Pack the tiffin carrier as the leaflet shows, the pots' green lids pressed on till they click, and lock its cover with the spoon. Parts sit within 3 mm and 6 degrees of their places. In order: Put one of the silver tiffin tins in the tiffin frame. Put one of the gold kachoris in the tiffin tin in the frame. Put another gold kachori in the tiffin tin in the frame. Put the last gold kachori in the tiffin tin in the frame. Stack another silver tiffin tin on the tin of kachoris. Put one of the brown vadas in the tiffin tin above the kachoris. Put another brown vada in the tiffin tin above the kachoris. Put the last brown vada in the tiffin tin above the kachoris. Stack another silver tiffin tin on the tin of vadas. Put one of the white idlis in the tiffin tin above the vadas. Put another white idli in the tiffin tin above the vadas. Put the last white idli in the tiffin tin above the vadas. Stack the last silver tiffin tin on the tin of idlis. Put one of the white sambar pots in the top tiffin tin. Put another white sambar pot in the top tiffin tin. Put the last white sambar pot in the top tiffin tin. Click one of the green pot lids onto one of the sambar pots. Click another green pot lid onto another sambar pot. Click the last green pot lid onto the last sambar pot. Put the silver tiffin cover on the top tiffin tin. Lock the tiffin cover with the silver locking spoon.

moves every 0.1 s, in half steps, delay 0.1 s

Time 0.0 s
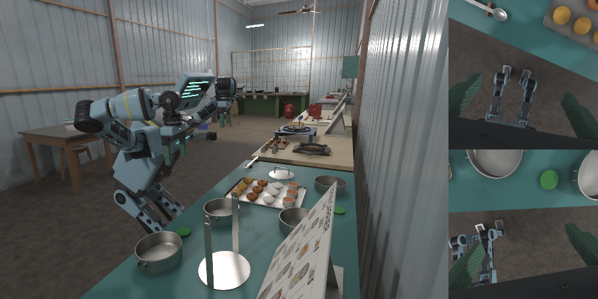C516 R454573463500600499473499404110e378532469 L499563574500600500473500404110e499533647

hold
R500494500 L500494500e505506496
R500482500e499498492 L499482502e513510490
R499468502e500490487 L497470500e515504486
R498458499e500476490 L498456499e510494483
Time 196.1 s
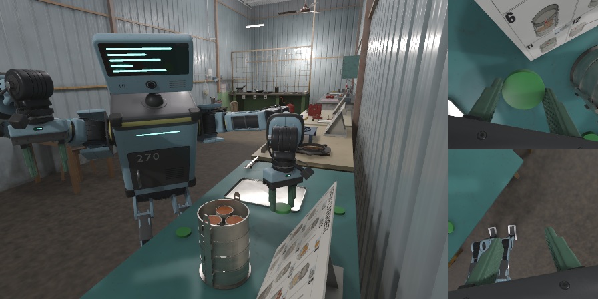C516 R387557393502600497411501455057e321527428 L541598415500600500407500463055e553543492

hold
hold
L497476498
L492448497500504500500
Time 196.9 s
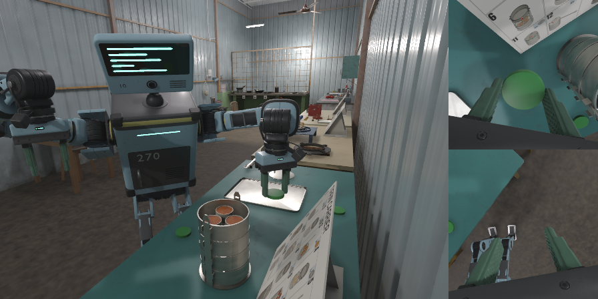C516 R388557393502600497411500455057e321527428 L533583413500600499404500472055e550537490

L404460468501526498500
L401464469500528500500e447474451
L403468470500528500500e445474457
L407470471500526500500
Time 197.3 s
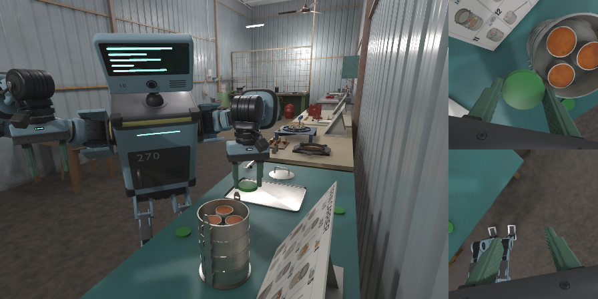C516 R388557393502600497411500455057e321526428 L512574406500600500400500492055e540532480

L428478476500520500500
L450482483499514502500
L476492492
hold
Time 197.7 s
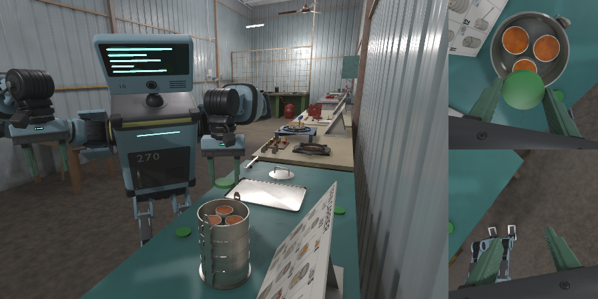C516 R388557393502600497411500455057e321527428 L497570402500600500400500506055e530529472

hold
hold
hold
L500486500
L500472500
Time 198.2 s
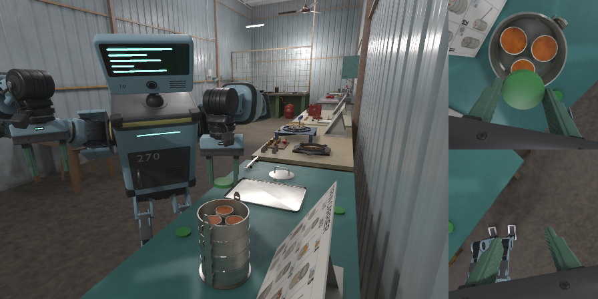C516 R388557393502600497411500455057e321527428 L497570402500600500400500506055e529529472

L499480494
L500504487
L499534484501500498500
L498552486
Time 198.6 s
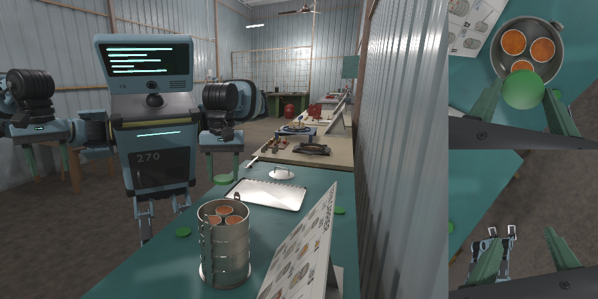C516 R388557393502600497411500455057e321527428 L497568400500600500400500506055e527528471

L499550492
L501536496
L500518500
hold
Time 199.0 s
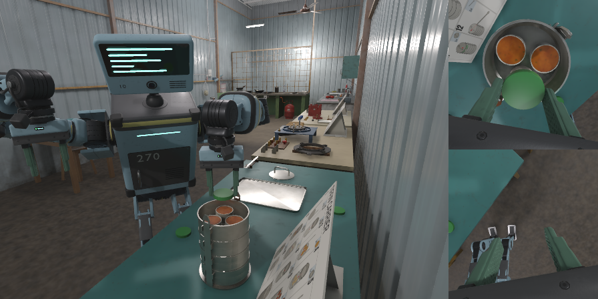C516 R388557393502600497411500455057e321527428 L497577399501600500400501506055e527532469

hold
hold
L502520511
L502538521
L502548521500502503500
